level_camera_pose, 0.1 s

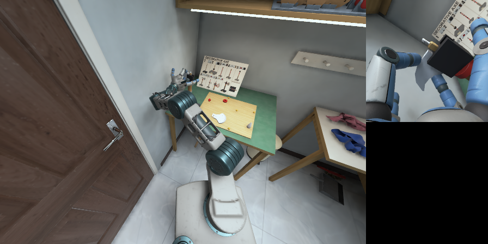R 15 453 816, 43 0 90, -16 98 8, 32, tips 0 -26 156, 98 0 155, 0 25 157, -97 0 156. Base. Camera 772, 0 77 64, 100 0 0
R504613454543500590484598508032t500500500i500500500m500500500r500500500 B500500500

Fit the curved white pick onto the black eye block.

R504616454543500590484598508017t500509497m500486494
